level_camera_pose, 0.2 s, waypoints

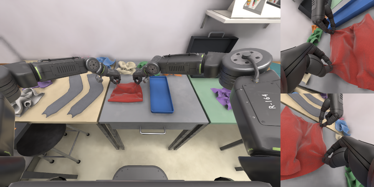R -15 438 469, -1 100 8, -83 -6 56, 0, tips 13 37 103, 14 49 105, 6 38 53, -8 36 47, -18 35 43. L -150 438 473, 2 100 8, -85 6 -53, 0, tips 13 -34 103, 16 -44 104, 6 -38 53, -8 -36 47, -18 -35 43. Base. Head 0 49. Camera 1270, 0 75 66, 100 0 0
R496609367499600508417494556000t500500500i500500500m500500500r500500500l500500500 L463610368502600508415506447000t500500500i500500500m500500500r500500500l500500500 B500500500 E500500

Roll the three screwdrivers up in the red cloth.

R496606363500599514418492556000t501511495i502488495r500499501 L462606364501599515416509447000t501490496i500510495r500501500
